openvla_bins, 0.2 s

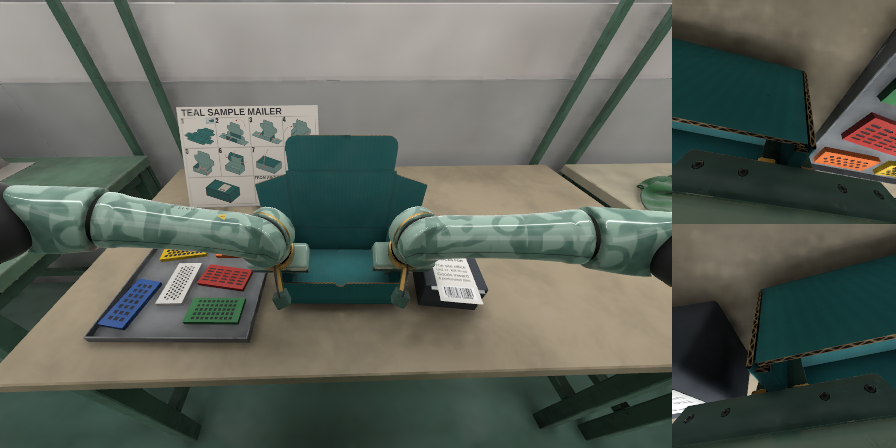R 128 103 567, 0 40 92, -100 -1 0, 9. L -108 107 565, 1 42 91, -100 0 1, 9. Base. Head 0 41. Camera 1281, 0 -76 -66

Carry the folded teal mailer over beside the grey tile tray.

128 134 133 128 128 128 0 129 132 132 128 128 128 0 128 128 128 128 128
